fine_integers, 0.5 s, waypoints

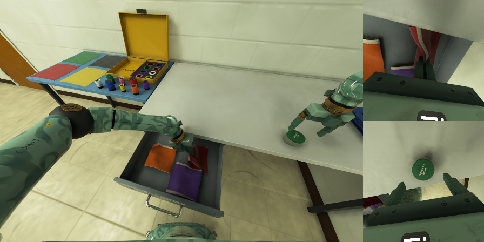R 477 -519 895, -1 0 -100, -27 -96 0, 98. L 456 -48 742, -13 -48 -87, -22 -84 50, 4. Base. Head 0 49. Camera 174 0 1299, 66 0 -75, 0 -100 0
47654,-51857,89472,31114,-4225,-184,9800,45609,-4848,74191,26035,-3409,-973,364,0,0,0,-4,8492

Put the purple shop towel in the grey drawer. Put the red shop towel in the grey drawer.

47657,-51860,89471,31115,-4224,-183,9800,45789,-4216,73461,25774,-3373,-1053,271,6,-2,0,-19,8490
